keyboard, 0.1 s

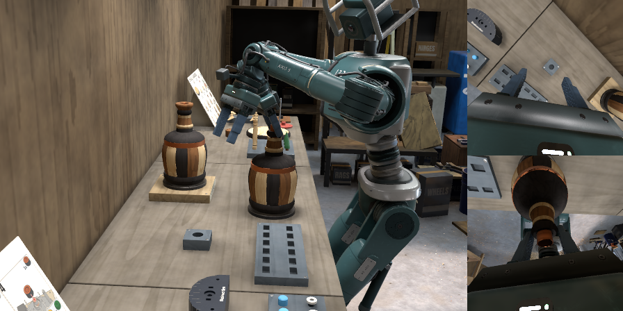R 134 373 1601, 41 91 11, -27 1 96, 48. L -16 320 1315, -38 91 -18, -44 0 90, 71. Base. Camera 634, 1 27 96, 100 -2 0

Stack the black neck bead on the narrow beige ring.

R> z16
